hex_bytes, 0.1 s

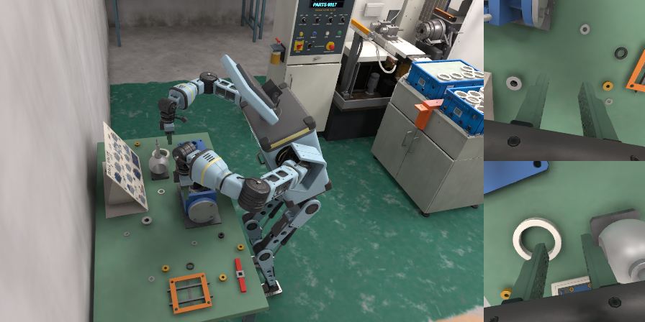R -294 1204 1624, 1 100 0, 27 -1 -96, 36. L -148 1083 1105, -1 100 0, 27 1 -96, 33. Base. Camera 1357, 5 63 78, 100 -8 0

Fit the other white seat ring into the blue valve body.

7B16EB858800800800AB7800800800800800800B35800800800
